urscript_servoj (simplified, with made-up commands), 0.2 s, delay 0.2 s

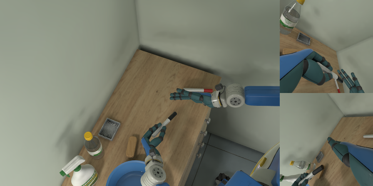R joints 3 34 -37 102 50 -17 89, 504 -39 971, 20 98 -9, 84 -22 -50, 29, tips 56 104 73, 27 143 97, 5 153 103. L joints -5 21 -17 99 74 -35 51, 504 70 971, 14 -99 -8, -86 -16 49, 4, tips 14 -37 123, 25 -55 126, 6 -57 126. Torso joints 788. Base. Camera 119 457 2247, 38 -30 -87, -71 -70 -7
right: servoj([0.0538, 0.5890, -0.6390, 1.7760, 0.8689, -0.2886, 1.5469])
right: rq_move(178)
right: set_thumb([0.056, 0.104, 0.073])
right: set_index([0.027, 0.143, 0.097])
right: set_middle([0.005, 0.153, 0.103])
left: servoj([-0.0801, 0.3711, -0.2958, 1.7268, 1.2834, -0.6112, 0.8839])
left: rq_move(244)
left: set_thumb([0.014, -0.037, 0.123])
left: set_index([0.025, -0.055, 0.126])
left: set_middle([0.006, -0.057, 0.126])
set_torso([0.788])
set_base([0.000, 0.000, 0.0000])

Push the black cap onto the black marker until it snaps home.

right: servoj([-0.0375, 0.1860, -0.4604, 1.7206, 0.4202, -0.4821, 1.6044])
right: rq_move(177)
right: set_thumb([0.055, 0.104, 0.075])
right: set_index([0.027, 0.144, 0.097])
left: servoj([-0.0790, 0.3704, -0.2964, 1.7262, 1.2808, -0.6114, 0.8862])
left: rq_move(255)
left: set_thumb([0.017, -0.057, 0.116])
left: set_index([0.021, -0.043, 0.121])
left: set_middle([0.006, -0.046, 0.121])
set_base([0.000, 0.000, -0.0001])
